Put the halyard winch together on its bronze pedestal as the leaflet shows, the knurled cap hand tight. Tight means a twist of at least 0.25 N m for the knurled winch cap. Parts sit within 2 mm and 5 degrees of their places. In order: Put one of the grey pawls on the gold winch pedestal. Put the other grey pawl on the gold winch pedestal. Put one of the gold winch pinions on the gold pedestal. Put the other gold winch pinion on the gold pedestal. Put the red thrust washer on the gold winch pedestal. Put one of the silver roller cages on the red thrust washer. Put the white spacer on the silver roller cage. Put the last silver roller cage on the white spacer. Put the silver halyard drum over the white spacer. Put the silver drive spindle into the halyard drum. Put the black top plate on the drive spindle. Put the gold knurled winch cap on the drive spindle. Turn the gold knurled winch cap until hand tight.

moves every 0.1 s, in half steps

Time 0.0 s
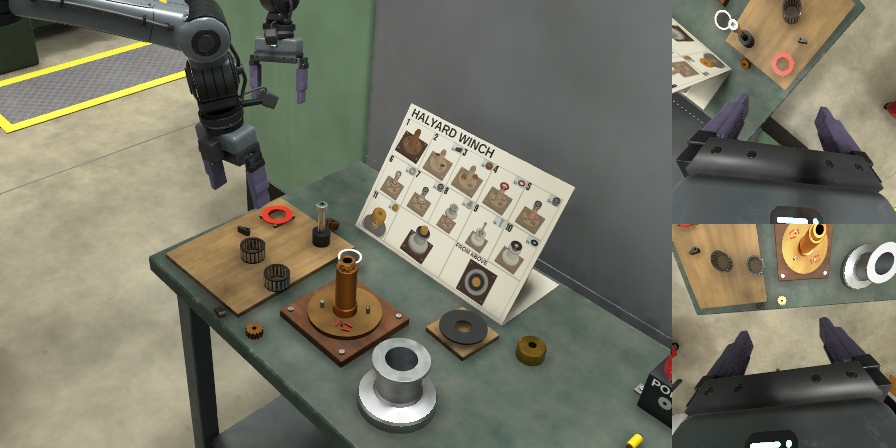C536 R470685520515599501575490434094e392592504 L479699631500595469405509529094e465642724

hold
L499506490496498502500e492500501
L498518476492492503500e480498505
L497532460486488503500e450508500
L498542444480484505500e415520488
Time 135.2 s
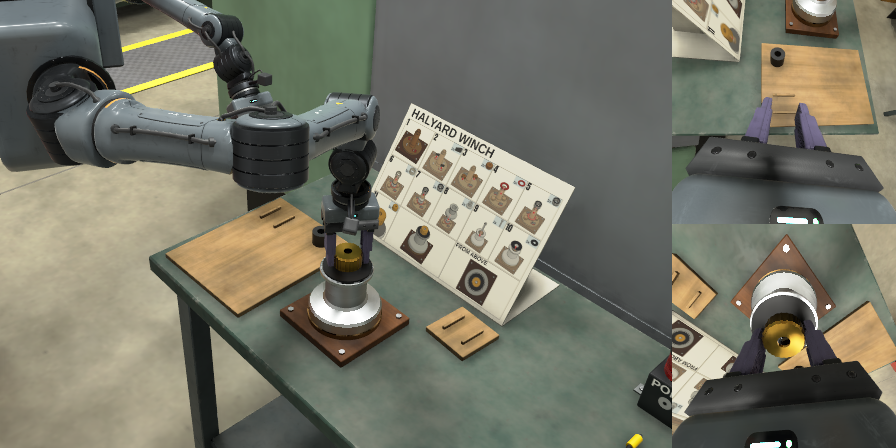C536 R516725528500600500400500494054e487630466 L474726619539570441417500445034e389660705

R502500498500608500500e500496502
R502500498500606500500e500492502
R502500498500606500500
R502500498500608500500e500508498
R500500498500608500500e500492504
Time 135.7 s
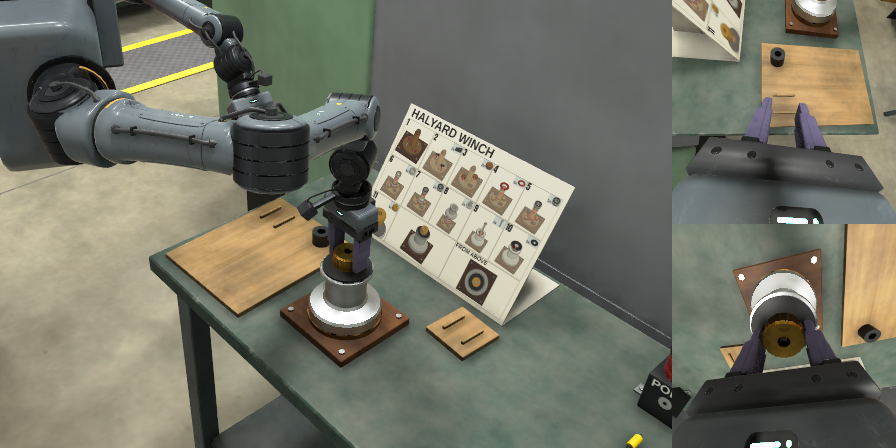C536 R516725528500600500443500582054e487631466 L474726619539570441417500445034e389660705

R500500500500606500500
R500500500500606500500
R500498500500584500500e500508498
R500498500500538500500
R500498500500508500500
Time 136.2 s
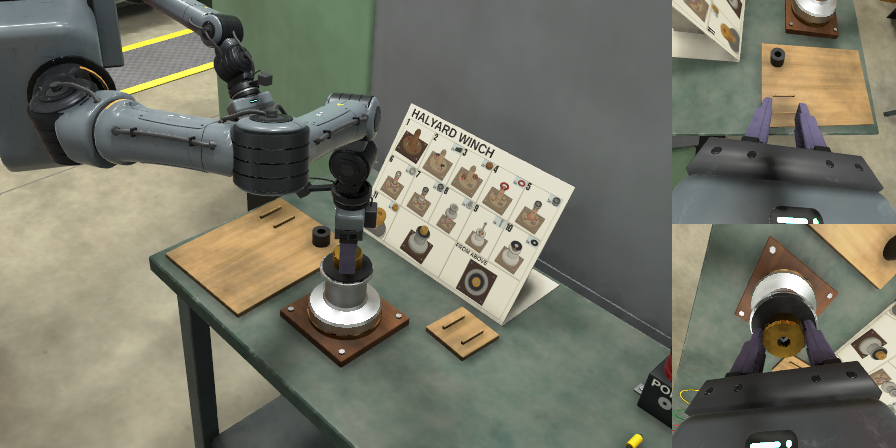C536 R516726528500600500507500600054e487631466 L474726619539570441417500445034e389660705

hold
hold
hold
R500498500500500500510
R500498500500500500507
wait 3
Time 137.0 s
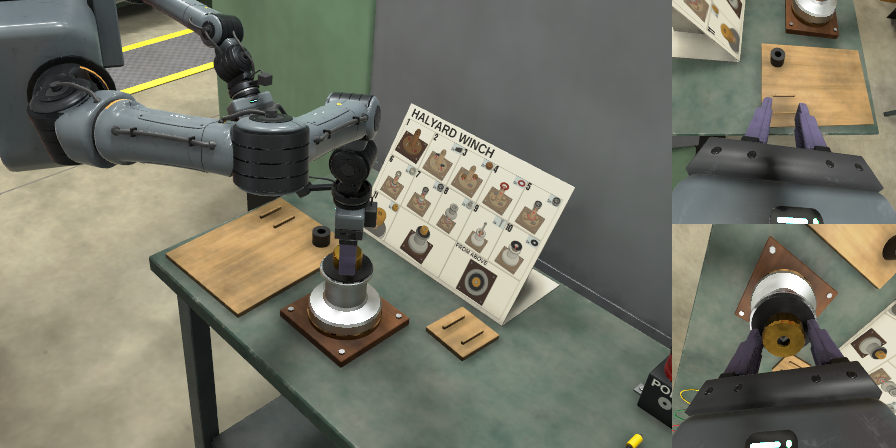C536 R516725528500600500508500600064e487631466 L474726619539570441417500445034e389660705

hold
R500502500500492500500
R500502500500454500500
R500500500500414500500e500488504
R500498500500396500500
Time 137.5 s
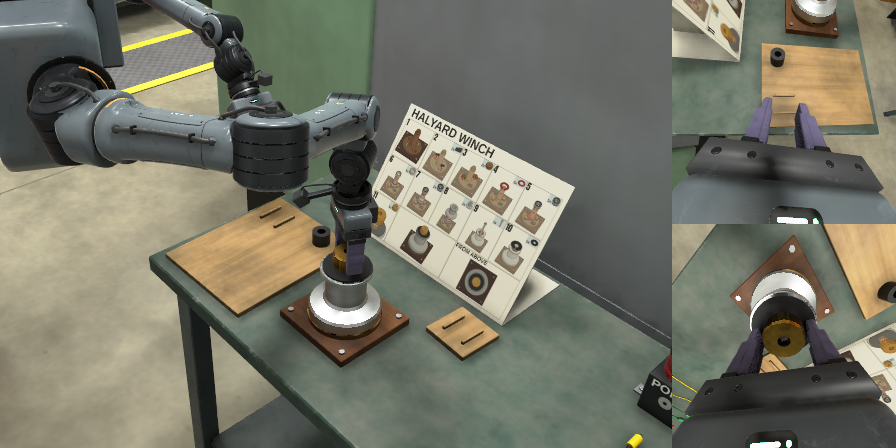C536 R516725528500600500473500596061e487630466 L474726619539570441417500445034e389660705

R500500500500392500500
R500500500500390500500e500482506
R500500500500390500500
R500500500500392500500
R498502500498392500500e500482506
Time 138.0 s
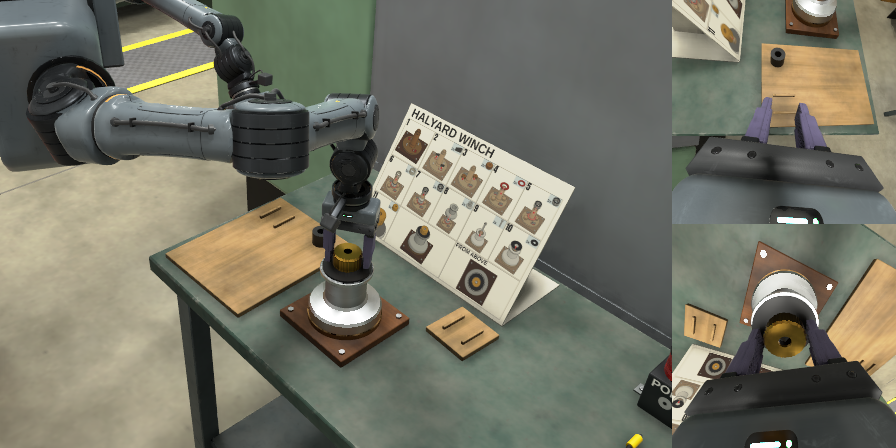C536 R516725528500600500401500516061e487626467 L474726619539570441417500445034e389660705

R500500500500392500500
R502498500500392500500
R500500500500392500500
R500500500500392500500e500498500
R500500500500392500500
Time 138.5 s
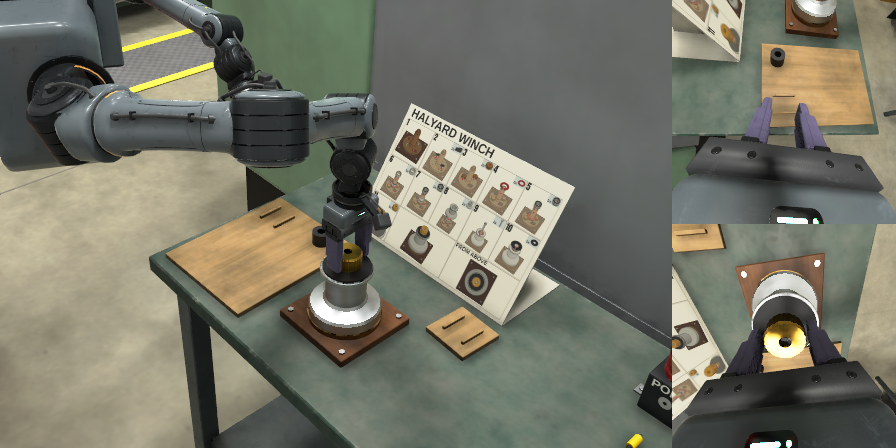C536 R516725528500600500437500423061e487623469 L474726619539570441417500445034e389660705

R500500500500392500500
R500500500500390500500e500502500
R500500500500390500500
R500500500500392500500e498502494
R500500500500392500500
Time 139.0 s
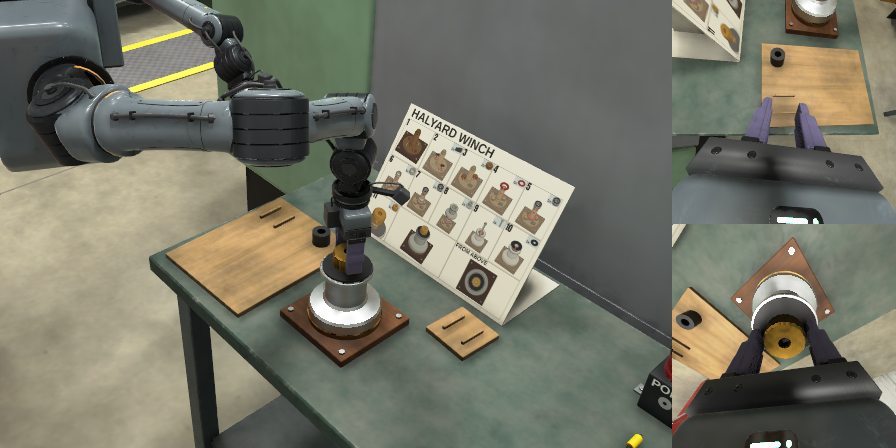C536 R516725528500600500535500406061e487623469 L474726619539570441417500445034e389660705

R500502498500392500500
R500500500500392500500e500502498
R500498502500392500500
R500500500500390500500
R500500500500390500500e498502494
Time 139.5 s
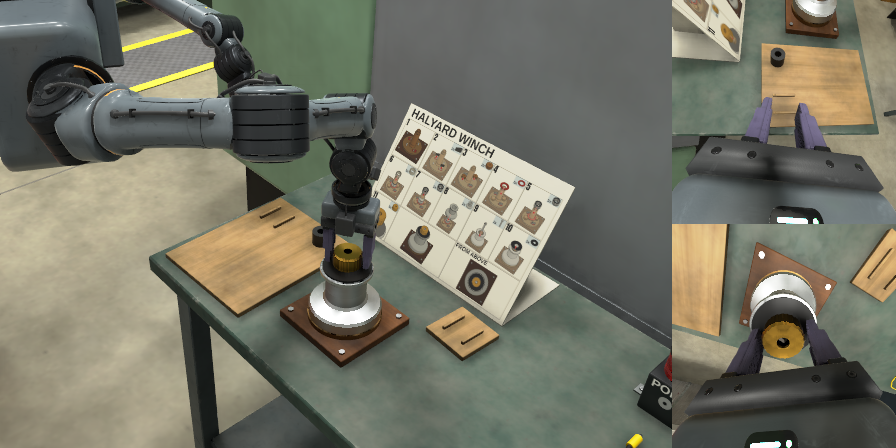C536 R516725528500600500599500483061e487622469 L474726619539570441417500445034e389660705

R500500500502392500500
R500500500500392500500
R500500500500392500500
R500500500500392500500
R500500500500400500500
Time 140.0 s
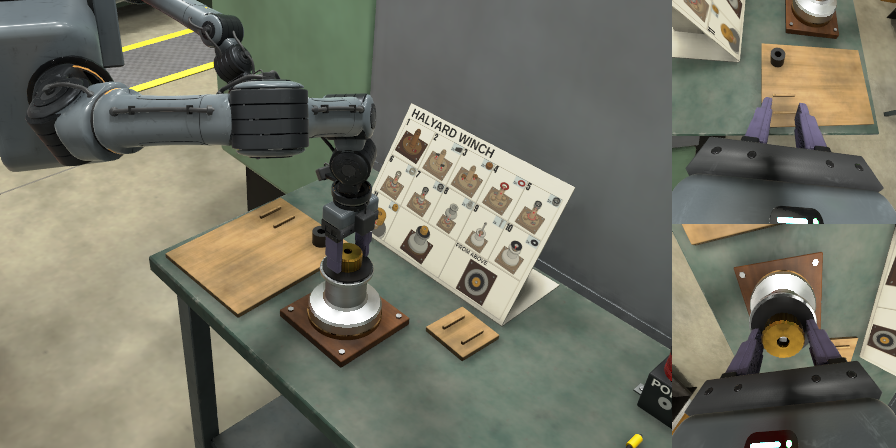C536 R516725528500600500565500576061e486621470 L474726619539570441417500445034e389660705

R500500500500438500500
R500500500500478500500
hold
R500500500500500500460
R500500500500502500460
R500500500500502500460
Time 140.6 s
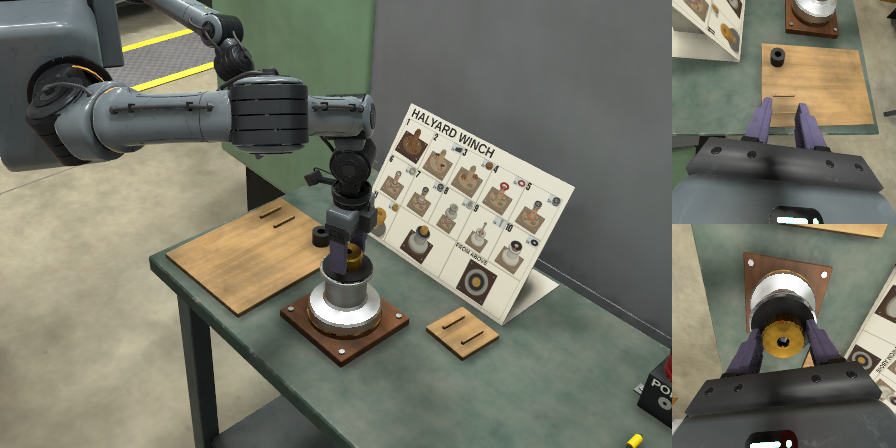C536 R516725528500600500550500587061e486620470 L474726619539570441417500445034e389660705

hold
R502498502500500500490
R502498502500500500490
R502498500500508500490
R502498500500546500500
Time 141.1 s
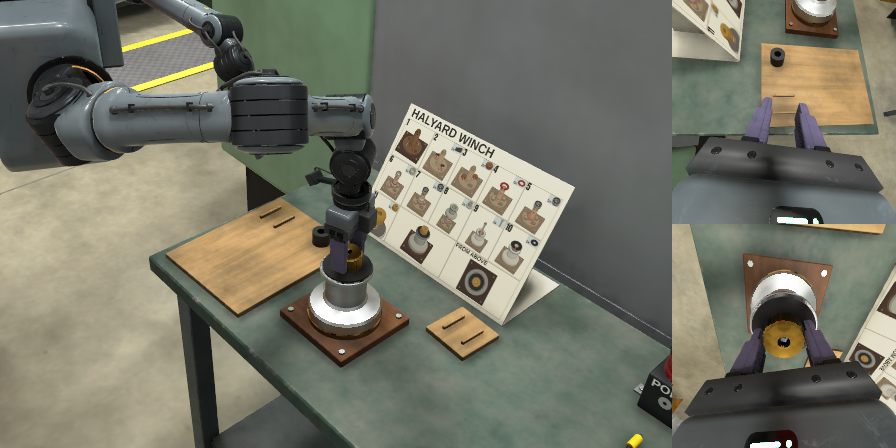C536 R516726528500600500556500583054e486620470 L474726619539570441417500445034e389660705

R502498502500586500500
R502498502500604500500
R502498502500610500500e501512492
R502498502500610500500
R502498502500608500500
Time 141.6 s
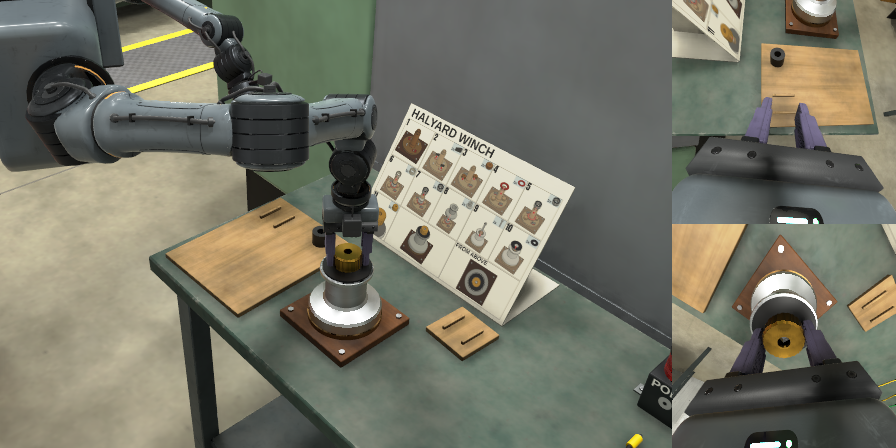C536 R516726528500600500600500497054e487624468 L474726619539570441417500445034e389660705

R502498502500608500500
R502498502500608500500e500512494
R502498502500608500500
R504498502500608500500
R504498502500610500500
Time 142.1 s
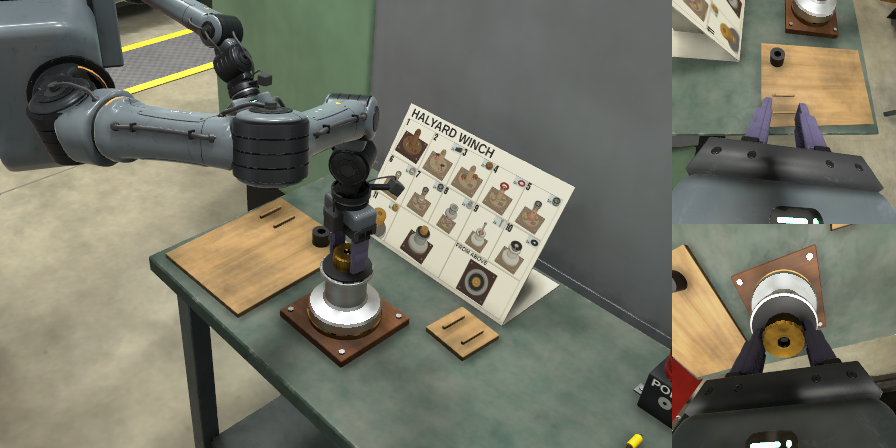C536 R516726528500600500548500412054e487629467 L474726619539570441417500445034e389660705

R504498502500610498500e500510496
R504498500500608498500
R504498500500608500500e500494502
R504498500500608500500
R504498500500608500500e500502500
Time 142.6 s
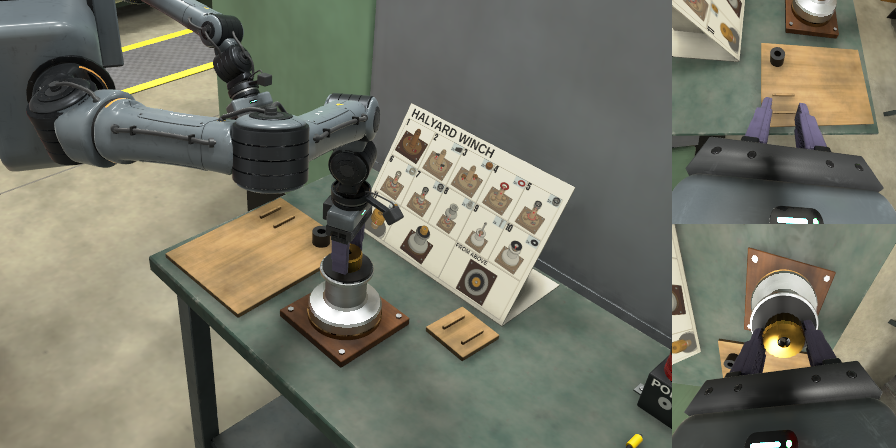C536 R516726528500600500449500414054e487631466 L474726619539570441417500445034e389660705

R504498500500610500500e500494502
R504496500500610500500e500490504
R502496500498608500500
R502496500498608500500
R502496500500608500500e500492502
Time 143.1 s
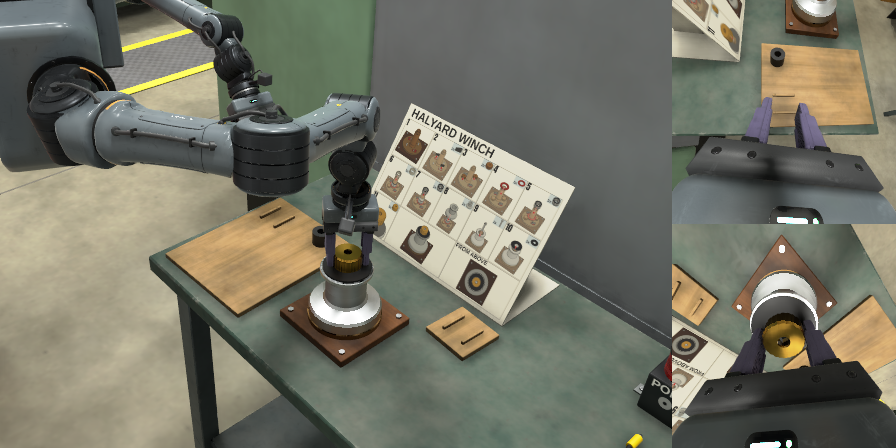C536 R516726528500600500400500501054e487632466 L474726619539570441417500445034e389661705

R502496500500608500500
R502496500500608500500e500500500
R502496500500608500500e500502500
R502496500500608500500e500494502
R502496500500608500500e500494502
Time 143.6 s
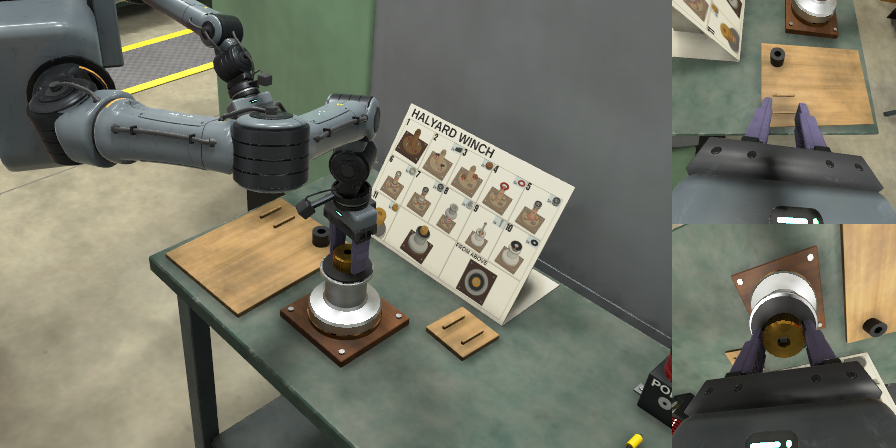C536 R516726528500600500450500587054e487631466 L474726619539570441417500445034e389660705

R502496500500608500500
R502496500500602500500
R502496500500564500500
hold
hold
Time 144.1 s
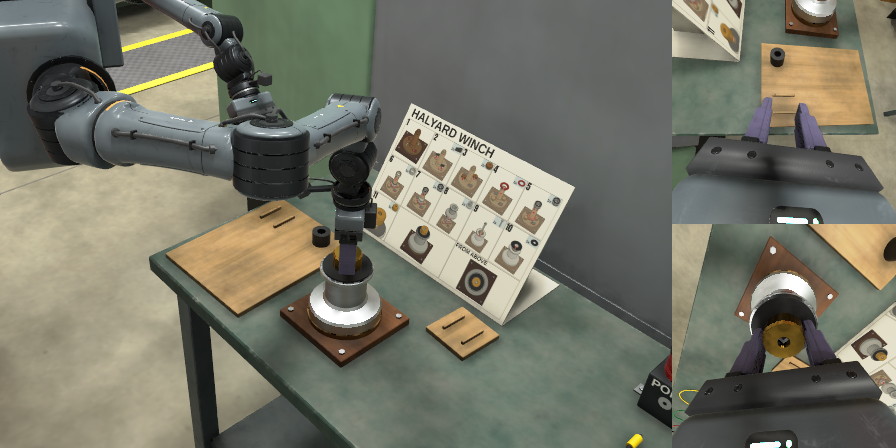C536 R516726528500600500507500600054e487633465 L474726619539570441417500445034e389660705

R502496500500500500500
R502496500500500500510
R502496500500500500507
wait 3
R500498500
R498500500500492500500
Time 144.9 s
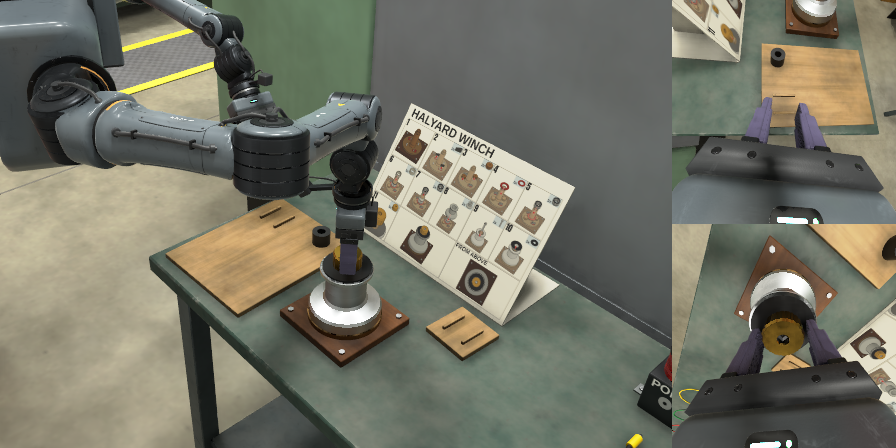C536 R517725528500600500507500600061e487633465 L474726619539570441417500445034e389660705

R498500500500454500500e500488504
R498502498500414500500
R500502500500396500500
R498500500500392500500e500482506
R500500500500392500500
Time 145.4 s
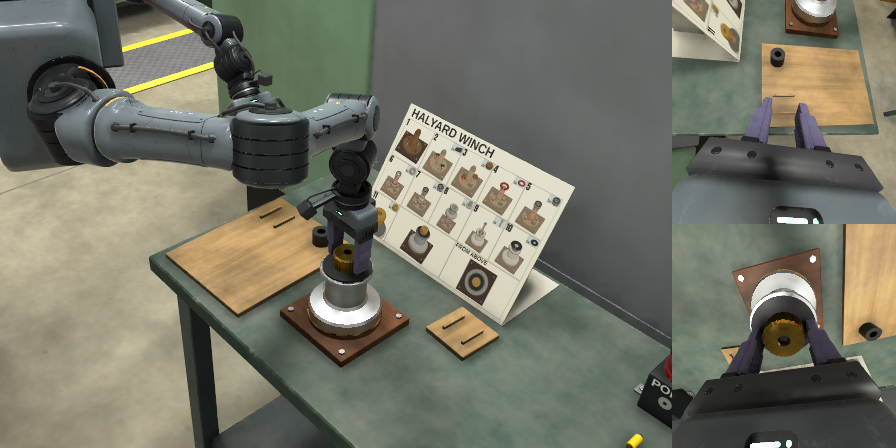C536 R516725528500600500436500577061e487629466 L474726619539570441417500445034e389660705

R500500500500392500500
R500500500498392500500e501484510
R500500500500392500500
R500500500500392500500
R500500500500390500500e499482508
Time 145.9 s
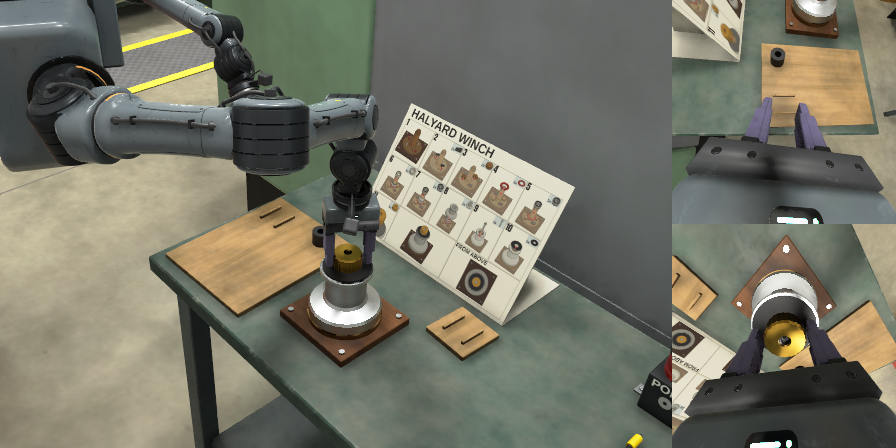C536 R516726528500600500403500474061e487625468 L474726619539570441417500445034e389660705

R500498500500392500500
R500500500500392500500
R500500498500392500500e500502500
R500500500500392500500
R500500500500392500500e500500500
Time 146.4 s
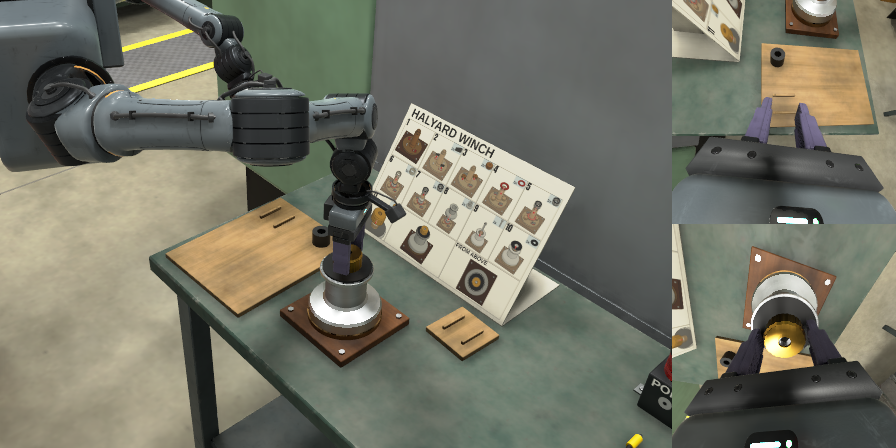C536 R516725528500600500464500407061e487623469 L474726619539570441417500445034e389660705

R500500500500392500500
R500500500500392500500
R500500500500392500500e500508494
R500500500500392500500
R500500500500392500500
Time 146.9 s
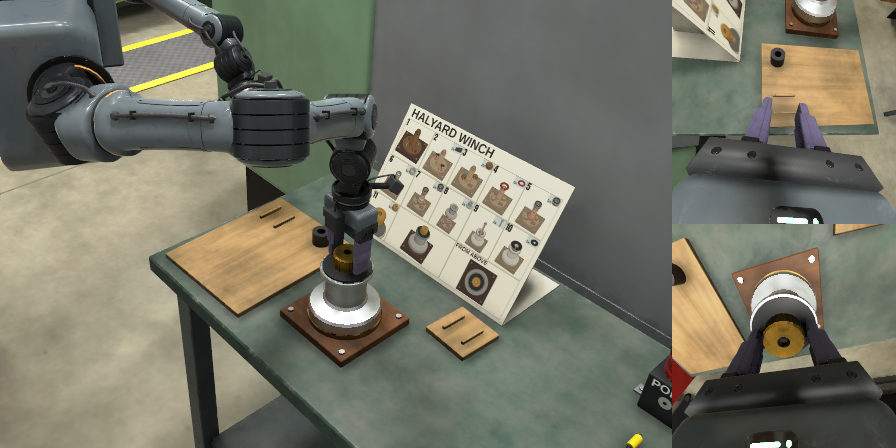C536 R516725528500600500570500428061e487623469 L474726619539570441417500445034e389660705

R500498500502392500500e498502496
R500500500502392500500
R500502500500392500500
R500500500500392500500e500504500
R500500500500392500500
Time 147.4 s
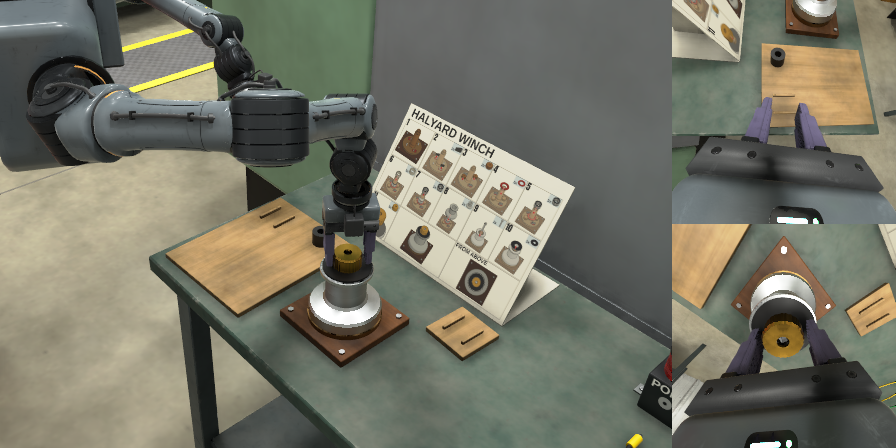C536 R516725528500600500599500513061e487623469 L474726619539570441417500445034e389660705

R500500500500392500500
R500498500500390500500
R500500500500398500500
R500500500500438500500
R500500500500480500500
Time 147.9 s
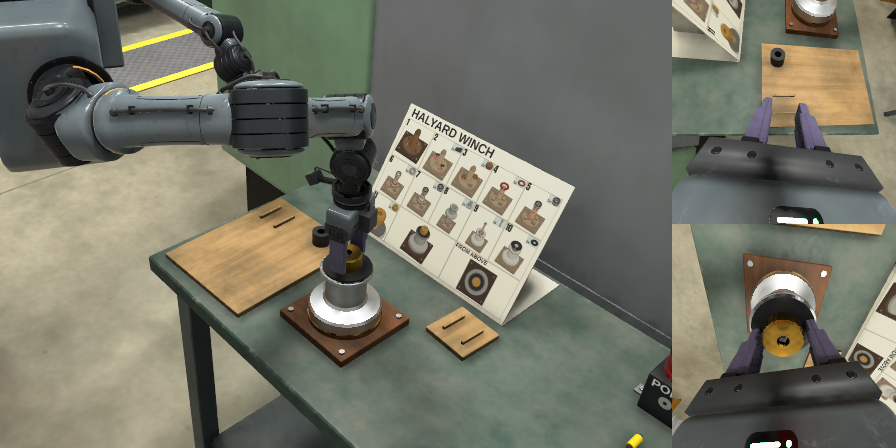C536 R516725528500600500552500586061e486621470 L474726619539570441417500445034e389661705

hold
R500500500500500500460
R500500500500500500460
R500500500500502500460
R500500500500502500460
R502500502500500500490
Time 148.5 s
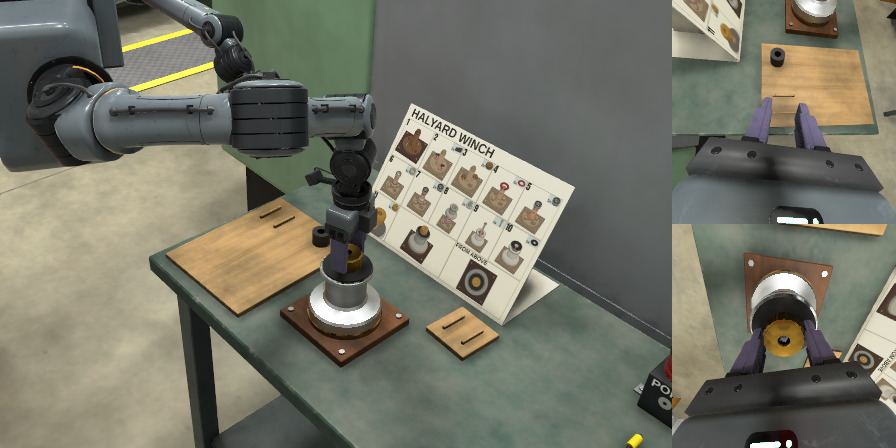C536 R516725528500600500551500586053e486621470 L474726619539570441417500445034e389661705

R502500502500500500490
R500500502500508500490
R500500502500546500500
R502500502500586500500
R502500502500604500500
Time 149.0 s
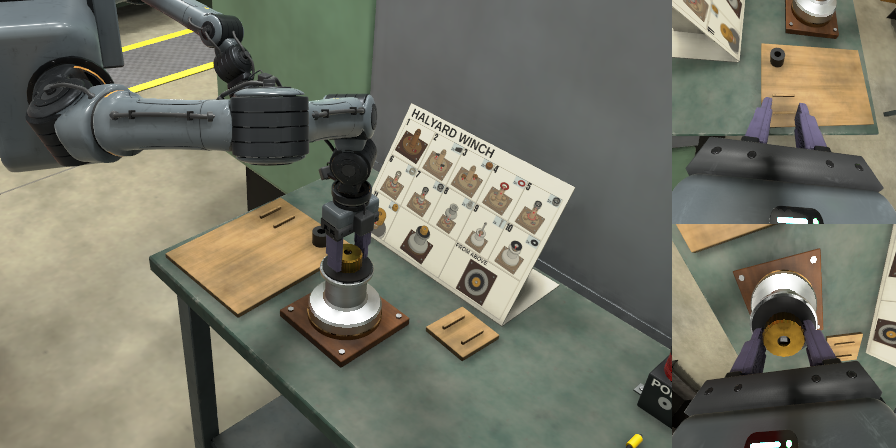C536 R516725528500600500583500556053e487623469 L474726619539570441417500445034e389661705

R502500502500610500500e501512492
R502500502500610500500
R502500502500610500500
R502498502500610500500
R502498502500608500500e500514494
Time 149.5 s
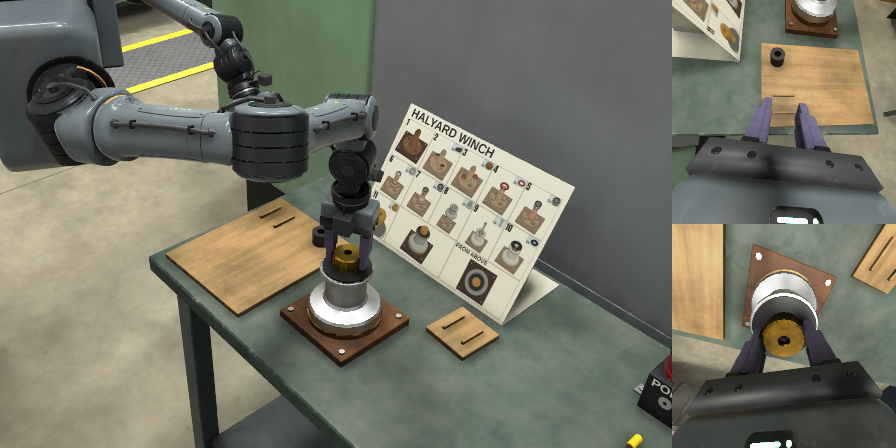C536 R516726528500600500590500456053e487627467 L474726619539570441417500445034e389660705

R502498502500608500500
R504498502500608500500
R504498502500610500500e500508496
R504498502500610500500
R504498500500608500500e500496502
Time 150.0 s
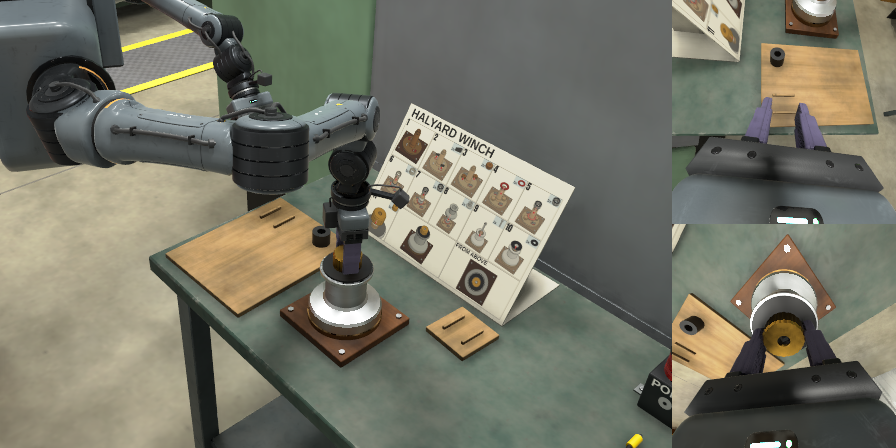C536 R516726528500600500508500400053e487631466 L474726619539570441417500445034e389660705

R504498500500608500500
R504498500500608500500e500500500
R504498500500610500500
R504498500500610500500e500494502
R504498500498608500500
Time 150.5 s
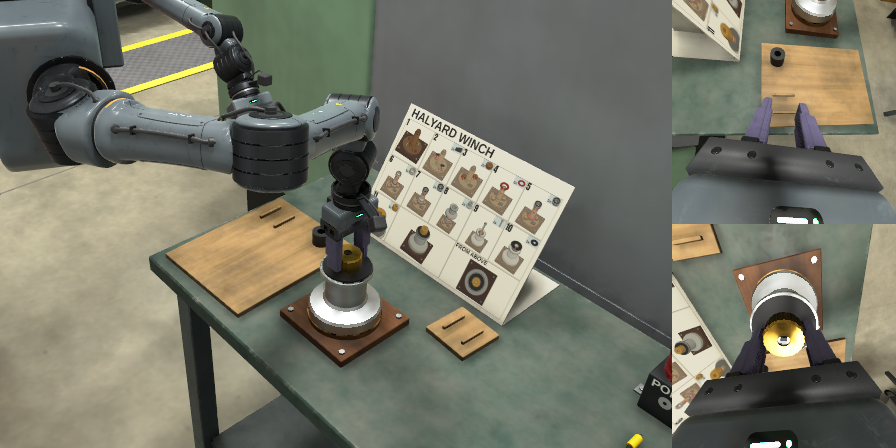C536 R516726528500600500418500443053e487630466 L474726619539570441417500445034e389660705

R504498500498608500500e502502502
R502498500500608500500e500492502
R502498498500608500500
R502496498500608500500e500504500
R502496500500610500500e500500500
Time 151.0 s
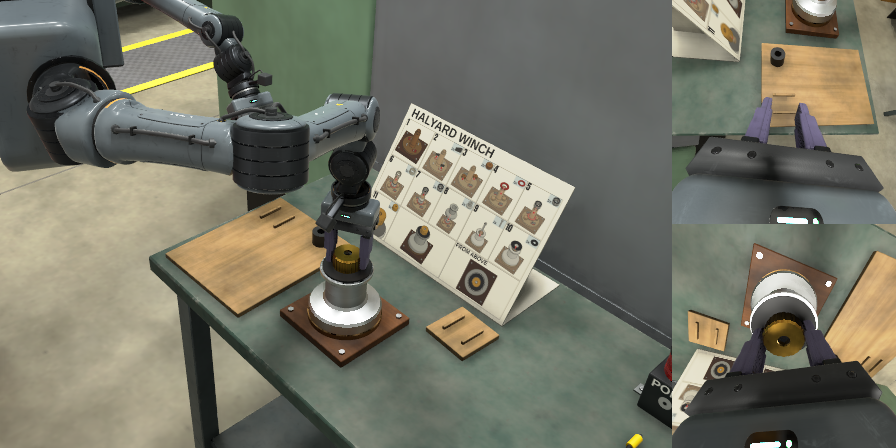C536 R516726528500600500409500542053e487631466 L474726619539570441417500445034e389660705

R502496500500608500500e500490504
R502496500500608500500
R502496500500610500500e500506498
R500496500500608500500
R500496500500600500500
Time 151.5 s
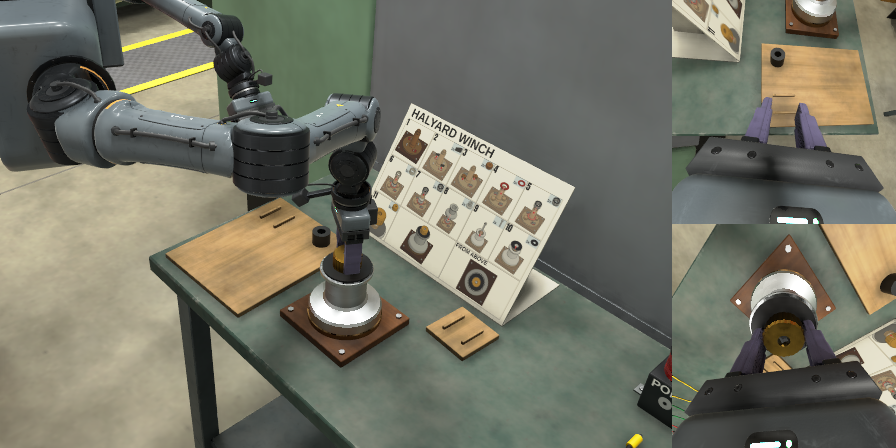C536 R516726528500600500489500599053e487632466 L474726619539570441417500445034e389660705

R500496500500562500500
R500496500500522500500
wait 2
R500496500500500500510
R500496500500500500507
hold
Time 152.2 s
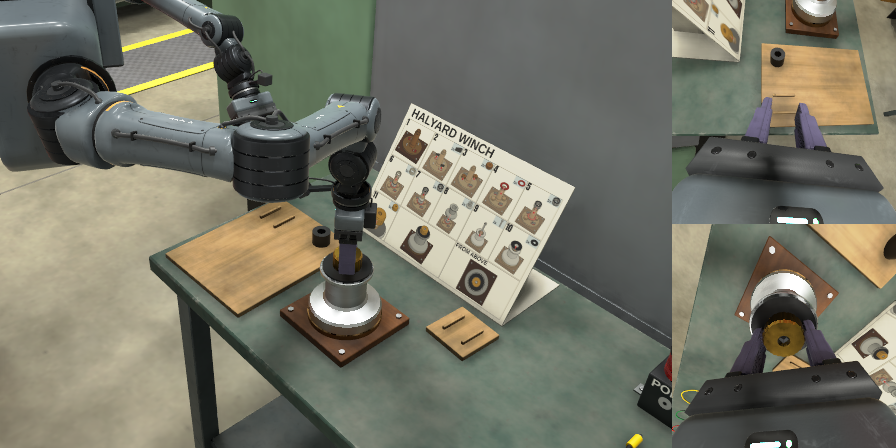C536 R516726528500600500508500600053e487633465 L474726619539570441417500445034e389660705

hold
hold
hold
R500502500500492500500
R500500500500456500500e500488504
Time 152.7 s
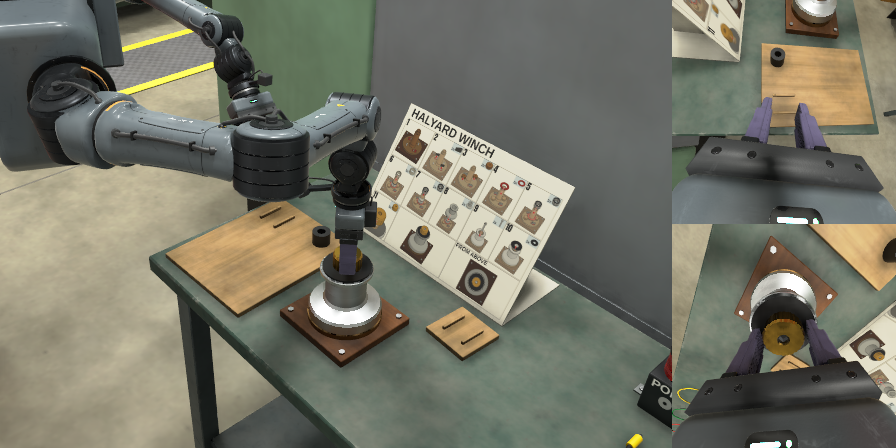C536 R516725528500600500501500600060e487633465 L474726619539570441417500445034e389660705

R500500500500418500500
R500500500500400500500
R500500500500398500500e500486504
R500500500500398500500
R500500500500398500500
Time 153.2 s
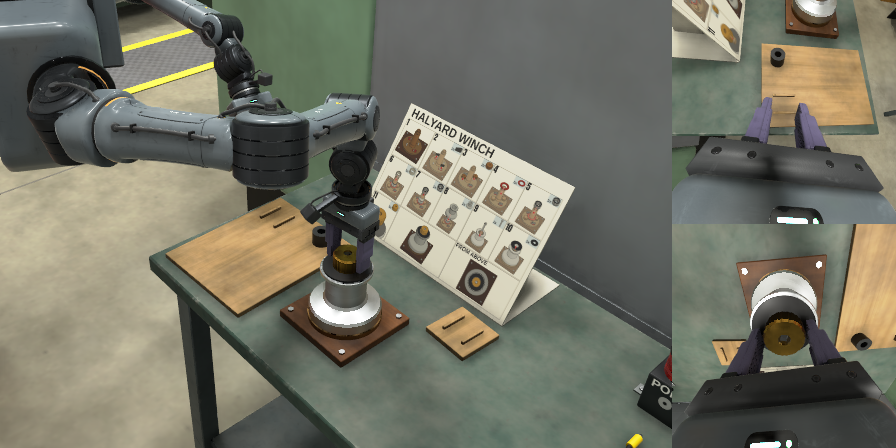C536 R516726528500600500420500559060e487629466 L474726619539570441417500445034e389660705

R500500500500398500500e500484506
R500498500500398500500
R500500500500398500500
R500500500498406500500e501484510
R500500500500442500500
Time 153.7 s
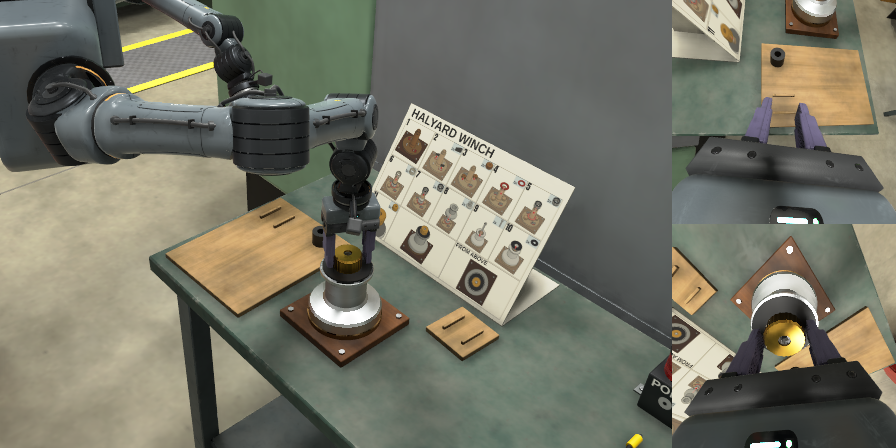C536 R516725528500600500404500473060e487625468 L474726619539570441417500445034e389660705

R500500500500480500500
hold
R500500500500500500460
R502500500500500500460
R502500500500500500460
hold
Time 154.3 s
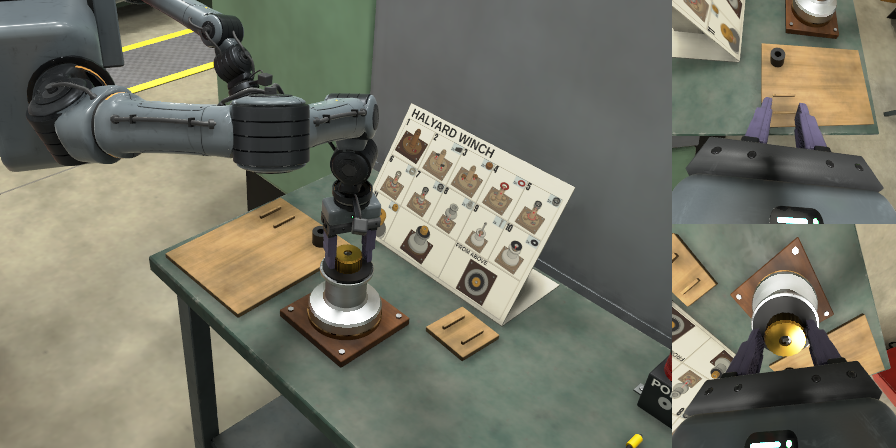C536 R516725528500600500405499469056e487625468 L474726619539570441417500445034e389660705

R500498500500500500460
R502498502500500498490
R502498502500508498490
R502498502500544498490
R502498502500582500500
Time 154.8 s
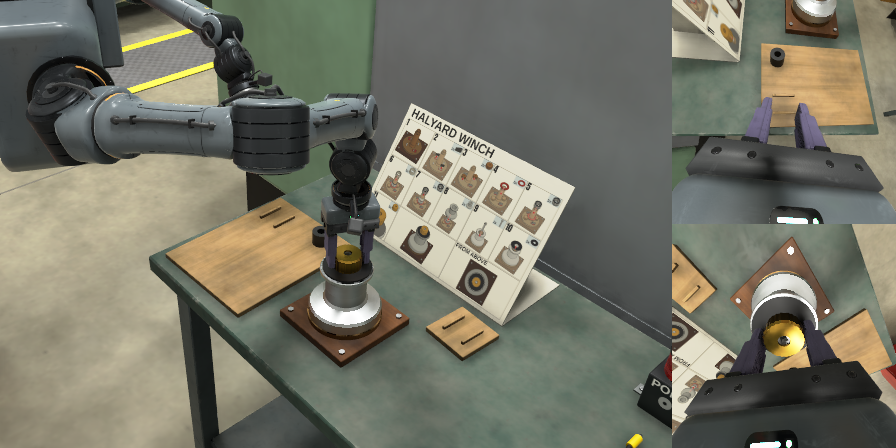C536 R516726528500600499401500483054e487626468 L474726619539570441417500445034e389660705

R502498502500598500500e500508496
R502498502500602498500
R502498502500602498500
R502498502500602498500
R502498502500602498500e499508492
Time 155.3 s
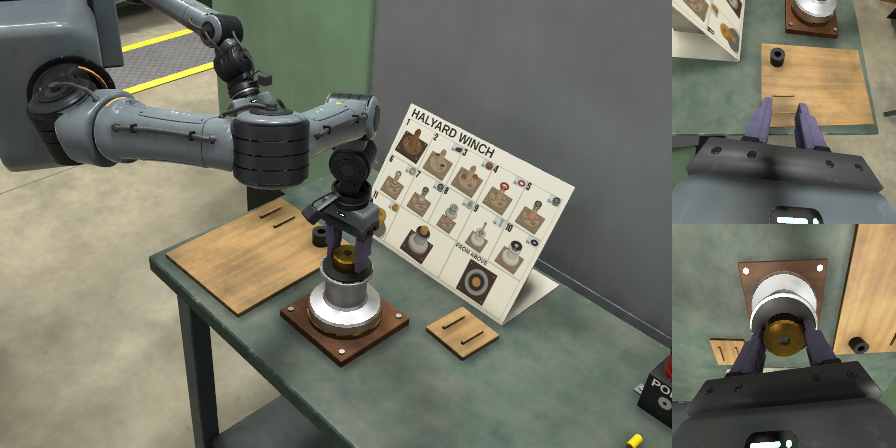C536 R516726528499600500430500571054e487630466 L474726619539570441417500445034e389660705

R504498502500602498500
R504498502500602498500
R504498500500596500500e500510498
R502498500500560500500
R498500500500522500500
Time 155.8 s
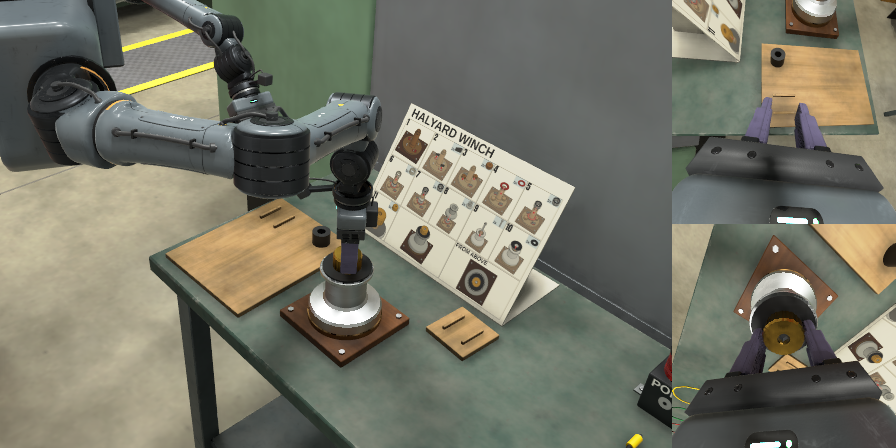C536 R517725528500600500504500600054e487632466 L474726619539570441417500445034e389660705

hold
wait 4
R500500500500502500512
hold
hold
hold
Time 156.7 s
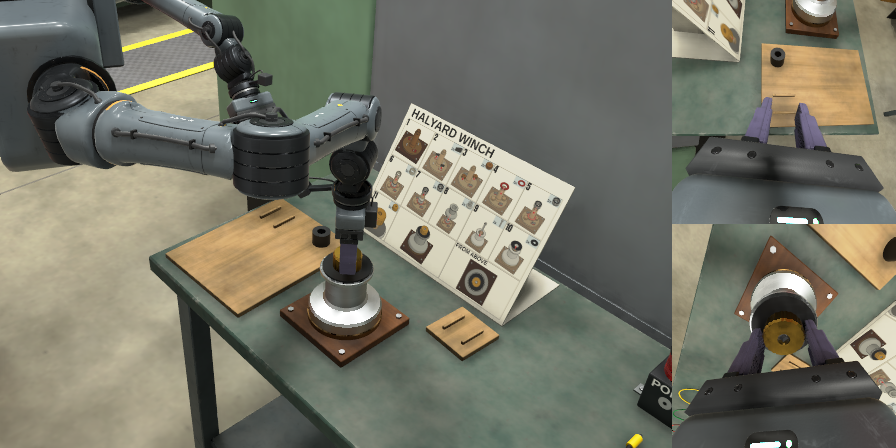C536 R517725528500600500507500600064e487632465 L474726619539570441417500445034e389660705

hold
hold
R500486500
R500462500e494470498
R497438492500500500528e486448493
